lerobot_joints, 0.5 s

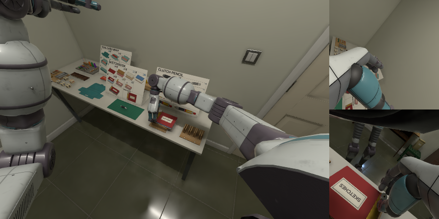R joints 60 30 -57 68 91 -101 -108, 654 -183 80, 0 0 -100, -77 64 0, 23, tips 22 36 153, 34 80 155, 9 79 154. L joints 63 13 -18 118 26 -89 98, 717 18 691, 47 -83 -30, -86 -51 4, 119, tips 21 14 152, 30 -130 154, 6 -130 154. Torso joints 568. Base. Head -22 46. Camera 102 -30 749, 64 -26 -72, -38 -93 0
{"right_j1.pos": 59.6, "right_j2.pos": 30.3, "right_j3.pos": -56.9, "right_j4.pos": 68.1, "right_j5.pos": 91.3, "right_j6.pos": -101.2, "right_j7.pos": -108.2, "right_grip.pos": 19, "right_thumb_x.pos": 21.9, "right_thumb_y.pos": 36.5, "right_thumb_z.pos": 153.2, "right_index_x.pos": 34.2, "right_index_y.pos": 79.6, "right_index_z.pos": 155.0, "right_middle_x.pos": 9.1, "right_middle_y.pos": 79.4, "right_middle_z.pos": 154.3, "left_j1.pos": 62.7, "left_j2.pos": 13.5, "left_j3.pos": -18.2, "left_j4.pos": 118.2, "left_j5.pos": 26.0, "left_j6.pos": -89.0, "left_j7.pos": 98.4, "left_grip.pos": 100, "left_thumb_x.pos": 21.4, "left_thumb_y.pos": 13.5, "left_thumb_z.pos": 151.9, "left_index_x.pos": 29.9, "left_index_y.pos": -129.6, "left_index_z.pos": 153.6, "left_middle_x.pos": 5.8, "left_middle_y.pos": -130.1, "left_middle_z.pos": 154.5, "t1.pos": 568.0, "forward.pos": 0.0, "left.pos": 0.0, "turn_left.pos": 0.0, "pan.pos": -22.1, "tilt.pos": 46.0}

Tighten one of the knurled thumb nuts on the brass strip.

{"right_j1.pos": 59.2, "right_j2.pos": 30.6, "right_j3.pos": -56.3, "right_j4.pos": 68.4, "right_j5.pos": 91.5, "right_j6.pos": -100.2, "right_j7.pos": -106.4, "right_grip.pos": 10, "right_thumb_x.pos": 20.9, "right_thumb_y.pos": 41.0, "right_thumb_z.pos": 153.2, "right_index_x.pos": 33.7, "right_index_y.pos": 73.0, "right_index_z.pos": 154.5, "right_middle_x.pos": 9.1, "right_middle_y.pos": 74.9, "right_middle_z.pos": 154.3, "left_j1.pos": 62.7, "left_j2.pos": 13.4, "left_j3.pos": -18.2, "left_j4.pos": 118.2, "left_j5.pos": 25.9, "left_j6.pos": -89.0, "left_j7.pos": 98.4, "left_grip.pos": 100, "left_thumb_x.pos": 21.3, "left_thumb_y.pos": 13.5, "left_thumb_z.pos": 151.9, "left_index_x.pos": 29.9, "left_index_y.pos": -129.5, "left_index_z.pos": 153.6, "left_middle_x.pos": 5.8, "left_middle_y.pos": -130.0, "left_middle_z.pos": 154.5, "t1.pos": 568.0, "forward.pos": 0.0, "left.pos": -0.2, "turn_left.pos": 0.0, "pan.pos": -22.2, "tilt.pos": 46.0}
